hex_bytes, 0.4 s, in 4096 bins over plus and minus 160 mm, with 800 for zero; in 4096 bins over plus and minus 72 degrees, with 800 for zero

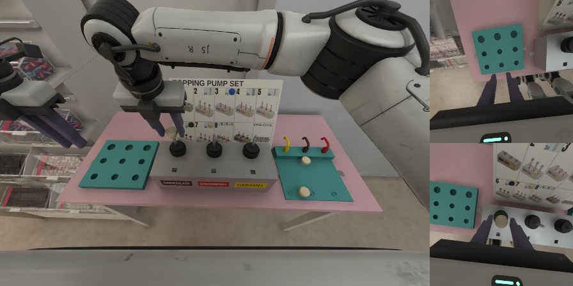R -127 313 286, 1 98 21, 100 0 -3, 48. L -384 306 240, 0 100 0, 100 0 -3, 28. Base. Head 0 52. Camera 513, 0 79 61, 100 0 0

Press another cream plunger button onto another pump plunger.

88C9745C68008008009F8800800800800800800C8D800800800800800
